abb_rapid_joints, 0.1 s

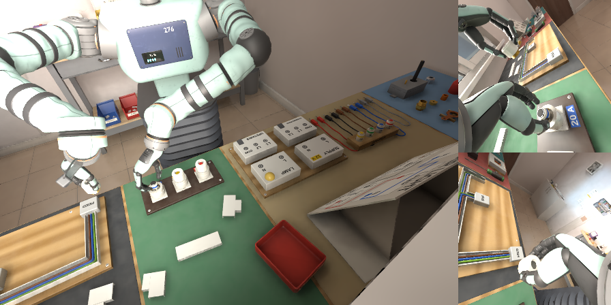R joints 98 49 -98 82 155 -137 -131, 491 -254 161, 0 0 -100, -63 -78 0, 28, tips 14 18 104, 18 58 105, 4 59 104. L joints 93 21 -95 91 67 -48 70, 449 -125 71, -1 0 -100, -61 79 0, 33, tips 13 -16 104, 18 -62 105, 3 -62 105. Torso joints 266. Base. Camera 946 19 584, -71 13 -69, 27 96 -9
T_ROB_R: MoveAbsJ [98.3,49.5,-98.3,81.6,154.7,-136.9,-131.0], vmax, fine, tool0;
T_ROB_R: g_MoveTo 27.8;
T_ROB_R: Set_thumb [14.0,18.1,104.4];
T_ROB_R: Set_index [18.3,57.9,105.0];
T_ROB_R: Set_middle [3.7,59.0,104.5];
T_ROB_L: MoveAbsJ [93.1,21.3,-95.4,91.3,67.0,-47.8,69.8], vmax, fine, tool0;
T_ROB_L: g_MoveTo 33.0;
T_ROB_L: Set_thumb [13.1,-16.2,104.4];
T_ROB_L: Set_index [18.0,-62.0,105.4];
T_ROB_L: Set_middle [3.4,-61.8,105.1];
Set_torso [266.3];
Set_base [0.0,0.0,0.0];

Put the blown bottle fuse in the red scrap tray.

T_ROB_R: MoveAbsJ [98.3,49.5,-98.3,81.7,154.7,-136.9,-131.0], vmax, fine, tool0;
T_ROB_R: g_MoveTo 12.8;
T_ROB_R: Set_thumb [15.3,38.4,99.2];
T_ROB_R: Set_index [17.4,46.5,102.0];
T_ROB_R: Set_middle [4.4,50.4,101.2];
T_ROB_L: MoveAbsJ [91.2,20.4,-95.8,90.2,64.6,-47.4,70.2], vmax, fine, tool0;
T_ROB_L: g_MoveTo 25.0;
T_ROB_L: Set_thumb [13.1,-20.2,104.4];
T_ROB_L: Set_index [18.0,-57.0,105.4];
T_ROB_L: Set_middle [3.4,-56.7,105.0];
Set_base [-0.1,0.0,0.0];
